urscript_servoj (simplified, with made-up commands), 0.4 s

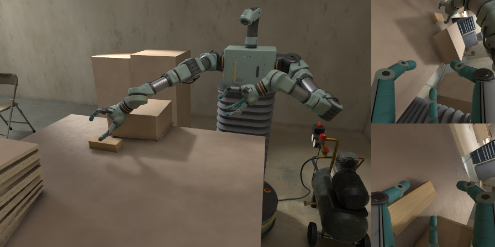R joints 96 1 122 48 6 44 -62, 662 -583 93, 16 -74 -66, -83 -46 32, 106, tips 0 -61 147, 53 31 147, -53 31 147. L joints 64 29 -54 115 -114 73 -30, 459 -60 182, 7 -85 -53, 4 -53 85, 78, tips 0 47 147, 41 -23 147, -41 -24 147. Torso joints 362. Camera 1561 86 570, -88 -27 -39, -29 96 -1
right: servoj([1.6745, 0.0134, 2.1224, 0.8370, 0.1064, 0.7608, -1.0795])
right: rq_move(65)
right: set_thumb([0.000, -0.061, 0.147])
right: set_index([0.053, 0.031, 0.147])
right: set_middle([-0.053, 0.031, 0.147])
left: servoj([1.1223, 0.4991, -0.9345, 2.0086, -1.9954, 1.2758, -0.5161])
left: rq_move(114)
left: set_thumb([0.000, 0.047, 0.147])
left: set_index([0.041, -0.023, 0.147])
left: set_middle([-0.041, -0.024, 0.147])
set_torso([0.362])

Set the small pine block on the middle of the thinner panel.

right: servoj([1.6283, 0.0179, 2.1174, 0.8168, 0.1188, 0.7442, -1.0461])
left: rq_move(116)
